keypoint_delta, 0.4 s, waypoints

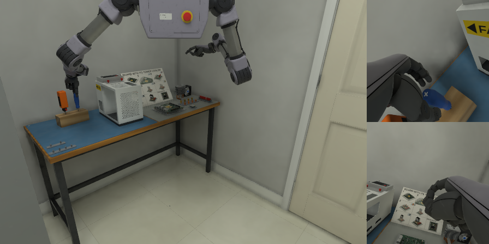R 63 187 1543, -61 79 8, -52 -47 71, 0, tips 33 78 95, 26 110 121, 5 40 64, -11 38 58, -27 36 55. L -709 411 1463, -3 100 -2, 49 0 -87, 53, tips 15 -13 124, 24 -80 126, 5 -81 125, -11 -40 66, -27 -38 60. Base. Camera 1353, 0 38 92, 100 -1 0

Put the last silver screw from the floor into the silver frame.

Rt500500500i500500500m500500500r500500500l500499501 L500436500498500503502500495t500500501i500499500m500500500r500500500l500500500
